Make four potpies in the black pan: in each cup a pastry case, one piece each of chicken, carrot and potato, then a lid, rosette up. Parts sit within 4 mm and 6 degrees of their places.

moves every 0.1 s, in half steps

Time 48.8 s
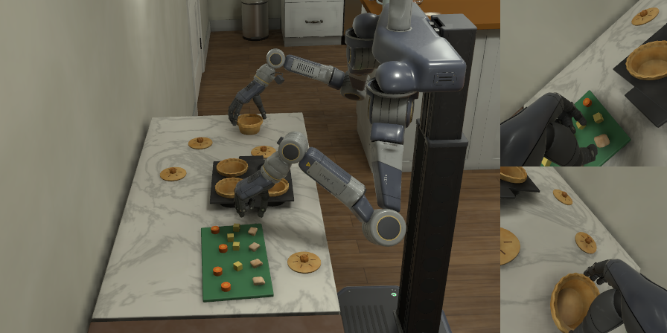C531 R492750763500600500406500466096t515490623i521602625m504602625r487603621l472603603e588725772 L493742600500600500600500493021t515478625i515428625m506456574r490460566l479461559e576736570

Rt500508501i500491501m500488500r500488500l500492504 Lm500500501l501500500
Rt500497499i500497501m500498500r500493500
Rt500501500i500497501m500501500
Rt500507502i500497501
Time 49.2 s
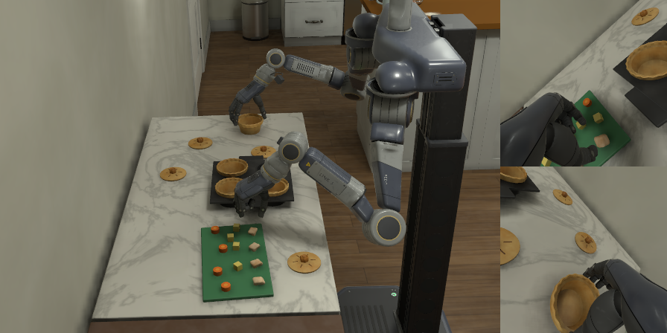C531 R492750763500600500406500466095t515489623i521599625m504598625r488594621l472596606e588724772 L493742600500600500600500493022t515479625i515427625m506457574r490460567l479461559e576736570

Rm500500501
Rt500512503i500492500m500494500r500495500l500495502
R502498498t500510503i500491501
R502484496500498500500
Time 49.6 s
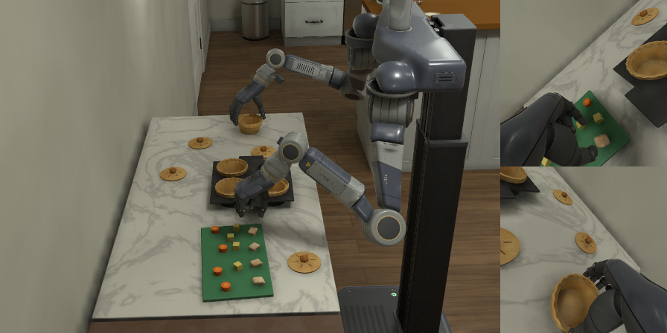C531 R492750763500600500406500466091t515491624i521598625m504596625r488590621l472592608e588724772 L493742600500600500600500493022t515479625i515427625m506457575r490460567l479461559e576736570

R504468490500496500500m500497500
R509460464500492500500t501510502
R513456436500486500500e488486512
R517460414500482500500e484488510
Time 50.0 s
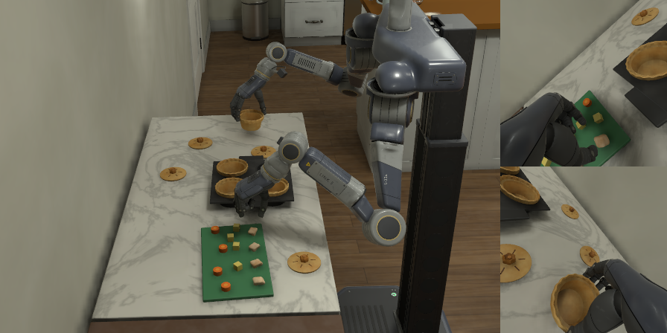C531 R493741753500600500409500458088t515494625i521597625m504596625r488590621l472591608e586722775 L493742600500600500600500493022t515479625i515427625m506457575r490460567l479461559e576736570

R521468404500478500500e480494504
R521476398500476500500e474498500
R521480396500476500500e468498500
R521484396498474500500e462498499
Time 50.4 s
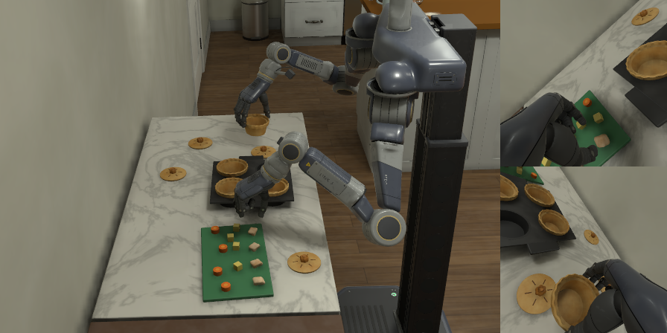C531 R498736730500600500418500442086t515495625i521596625m504595625r488590621l472591608e580721775 L493742600500600500600500493022t515479625i515427625m506457575r490460567l479461559e576736570

R521488396498474500500i499493500m500497500e456498497
R521490396500474500500
R521492396500474500500
R521496396500476500500
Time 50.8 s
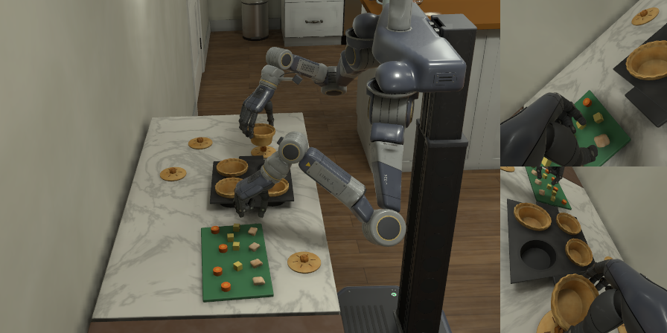C531 R502734707500600500432500427085t515495625i521595625m504594625r488590621l472591608e569720774 L493742600500600500600500493022t515479625i515427625m506457575r490460567l479461559e576736570

R523498398498476500500
R523502400498476500500t500508501i500494501m500497500r500498500l500498501e436494477
R521506404500480500500e436492473
R517510418500484502500e448498469
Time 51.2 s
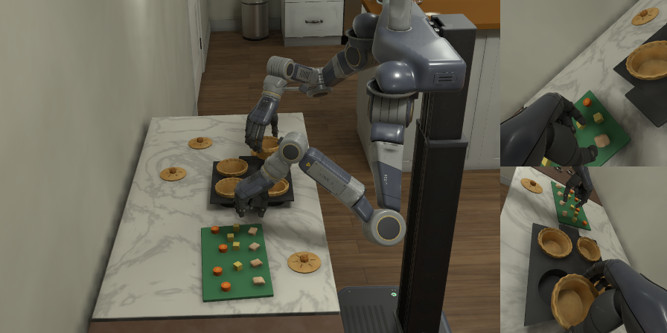C531 R506735685500600501445501417083t515496625i521595625m504593625r488588621l472590609e554719768 L493742600500600500600500493022t515479625i515427625m506457575r490460567l479461559e576736570

R513514434498486500500e462506471
R509518456498492500500e480508478
R508518474498494500500
R506512490t499507501i500493500r500499500
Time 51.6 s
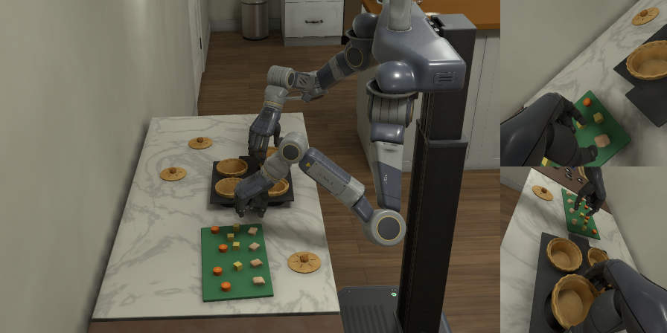C531 R508739676501600500450500413082t515497625i521594625m504593625r488588621l472589609e549720763 L493742600500600500600500493022t515479625i515427625m506457575r490460567l479461559e576736570

hold
hold
R500498500
hold
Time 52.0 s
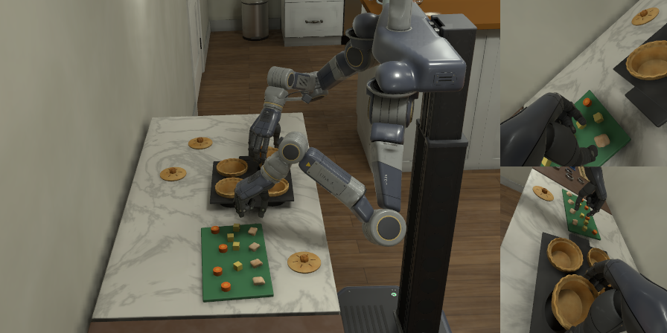C531 R508739676500600500450500413081t514497625i521593625m504592625r488587621l472589609e549721763 L493742600500600500600500493022t515479625i515427625m506457575r490460567l479461559e576736571

R502500500
R504510502t501507501i500494501m500497500r500499500l500499500
R504520502
R502528502
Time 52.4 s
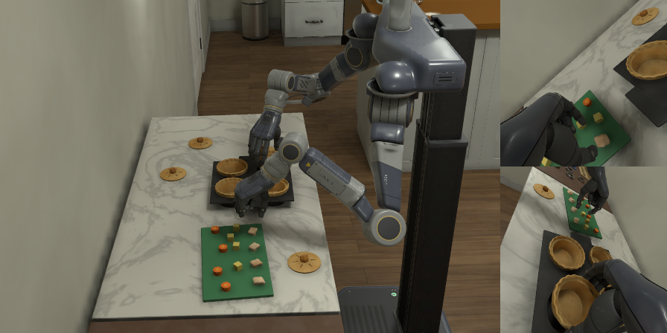C531 R508743676500600500450500413080t515497625i521593625m504591625r488586621l472588609e551722763 L493742600500600500600500493022t515479625i515427625m506457575r490460567l479461559e576736571

R502532502
R502526502
R502518502
R500510500
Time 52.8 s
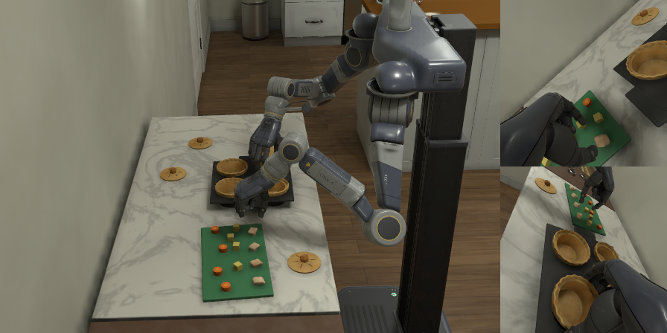C531 R508748677500600500450500413080t515497625i521593625m504591625r488586621l472588609e555725763 L493742600500600500600500493022t515479625i515427625m506457575r490460567l479461559e576736570

R502504500
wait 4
R502498502
hold
hold
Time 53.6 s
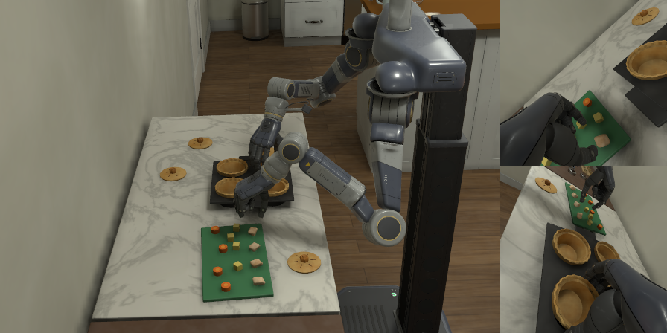C531 R508748677500600500450500413079t515497625i521592625m504591625r488586621l472588609e555725763 L493742600500600500600500493022t515479625i515427625m506457575r490460567l479461559e576736570

R502500502t501505501i500496500m500499500 L502498500
R500502502t500502500i500498500 L502496500
Rt500499500i500501500m500501500r500501500l500501500
R502500500t500498500i500502500m500502500r500502500l500502500
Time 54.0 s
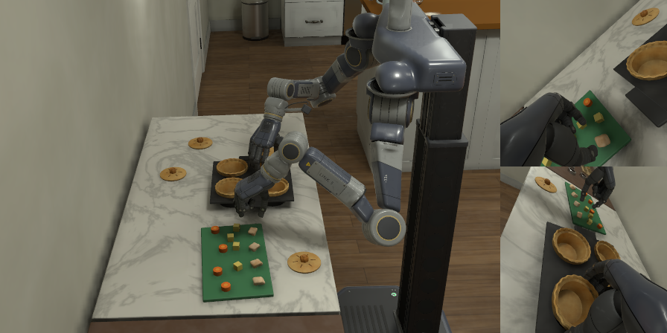C531 R508749677500600500450500413082t515496625i521593625m504591625r488587621l472589609e555726763 L493742600500600500600500493022t515479625i515427625m506457575r490460567l479461559e576736570

Rt500497500i500504500m500504500r500504500l500503499
R502496500t500497500i500504500m500505500r500505500l500504499
R502482500500502502500t500490496i500511499m500515499r500518500l500513494
R502464504500506502500t500487494i500515496m500517497r500522497l499520489
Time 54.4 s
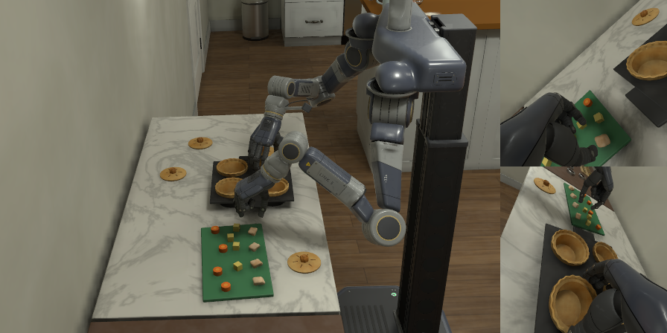C531 R508746677500600500449499414096t515488623i521603625m504602625r488600622l472598606e555725763 L493742600500600500600500493022t515479625i515427625m506457575r490460567l479461559e576736570

R496446522500514500500t500492496l500515491
R491434540500524500500r500508497l500507495e482470520
R487436558500532500500m500502499l500502499e496470528
R483444572500534500500
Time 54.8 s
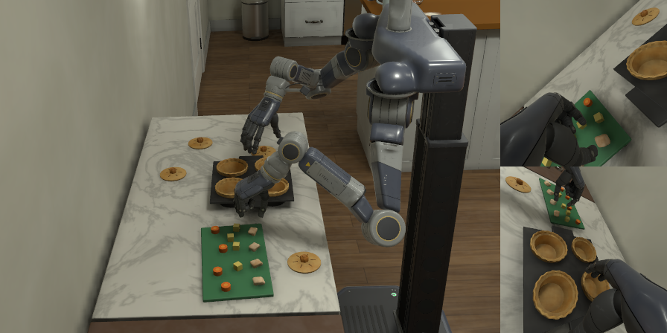C531 R505733687499600499433499426096t515483621i521611621m504612622r488612618l472610599e553720767 L493742599500600500600500493022t515479625i515427625m506457575r490460567l479461559e576736570

R481454578500536500500
R481464576502536498500 L504498498
R481470576502536498500 L504496490496508502500
R481474576500536500500 L504494480494518502500
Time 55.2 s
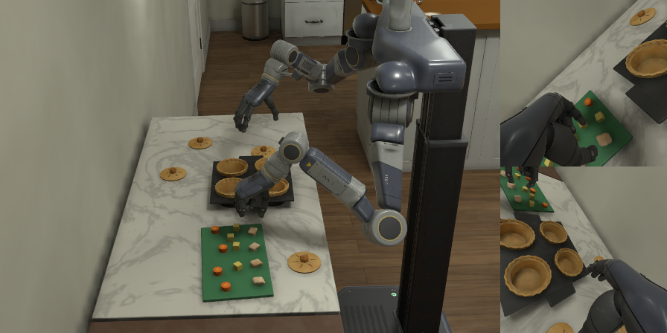C531 R500725704500600500415500447096t515483620i521611621m504612622r488612618l472609599e557717772 L493741598500600498599500488022t515479625i515427625m506457575r490460567l479461559e576736570

R481478576500534502500e526486520 L506496472494524502500
R481480576502534500500 L506502466494528504500
R481482580502536500500 L506506466492532504500e526490484
R479486582500536500500 L506510470490532504500e522488482
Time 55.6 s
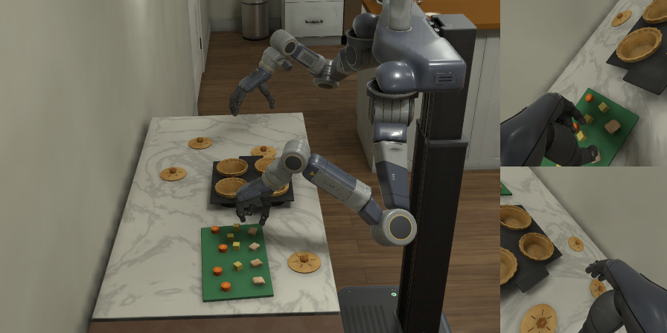C531 R496721722500600500404500472096t515483620i521611621m504612622r488612618l472609599e563715776 L494742591496600493594501466022t515479625i515427625m506457575r490460567l479461559e581734567

R479490584500534500500 L506514472492530504500
R479494584502532500500 L506514472492530504500
R481502574502528500500 L504518472492532502500
R485510560500522500500 L504524474492530502500
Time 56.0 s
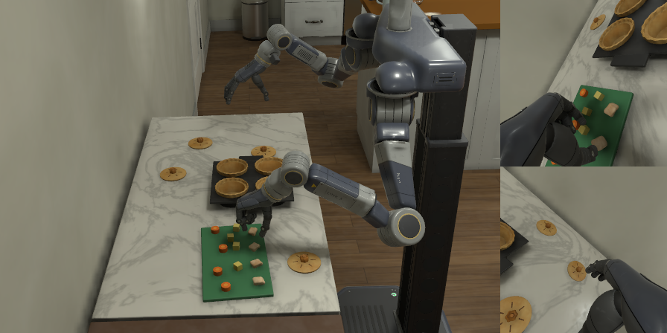C531 R491721739500600500400500494096t515483620i521611621m504612622r488612618l472609599e568714778 L494746584492599489583501445022t515479625i515427625m506457575r490460567l479461559e585732564

R491514542500516502500e518504500 L502524480494524504500
R496516522502510502500 L502522488496518504500
R500512510 L502512496496510500500
L502504498498504500500
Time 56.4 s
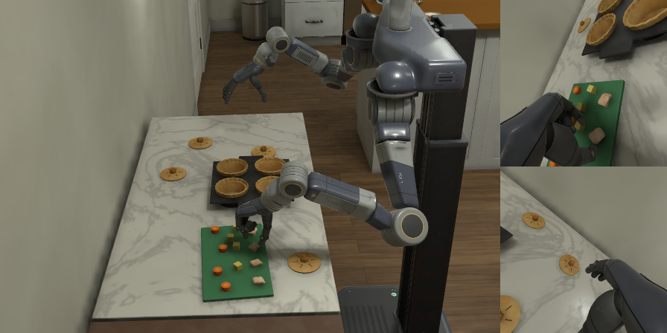C531 R490723744500600500400500501096t515483620i521611621m504612622r488612618l472609599e571716778 L494750582489598486577500436022t515479625i515427625m506457575r490460567l479461559e587732564

hold
hold
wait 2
L502498502
hold
